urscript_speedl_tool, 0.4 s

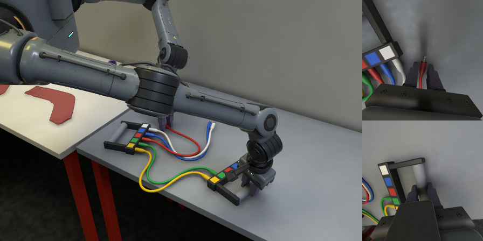R 175 766 786, -6 95 29, 62 27 -74, 27. L -87 775 1140, -4 100 5, 76 0 65, 25. Base. Camera 1589, -2 55 83, 100 4 0

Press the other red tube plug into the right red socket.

speedl(in_tool([0.000, 0.000, 0.000, 0.00, 0.00, 0.00]), a=5) # right
rq_move(255) # right
speedl(in_tool([0.000, 0.000, 0.001, 0.00, 0.00, 0.00]), a=5) # left
rq_move(255) # left
set_base([0.000, 0.000, 0.000])
